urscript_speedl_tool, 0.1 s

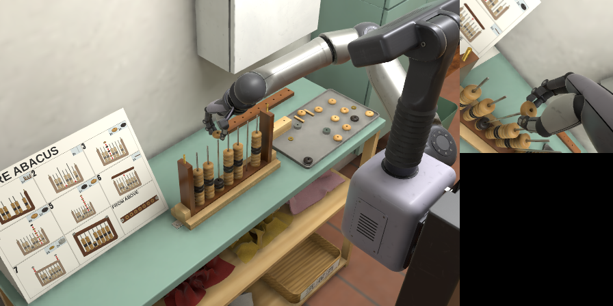R -33 857 1043, 0 100 0, -69 0 72, 22, tips 13 21 105, 20 55 105, 5 56 105, -8 35 51. Base. Camera 1086, 0 66 75, 100 0 0

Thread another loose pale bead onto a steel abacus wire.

speedl(in_tool([0.003, -0.003, 0.031, 0.00, 0.00, 0.00]), a=5)
rq_move(233)
set_thumb([0.000, 0.009, -0.001])
set_index([0.000, 0.000, 0.000])
set_middle([0.000, 0.000, 0.000])
set_ring([0.000, 0.000, 0.000])
set_base([0.000, 0.000, 0.00])
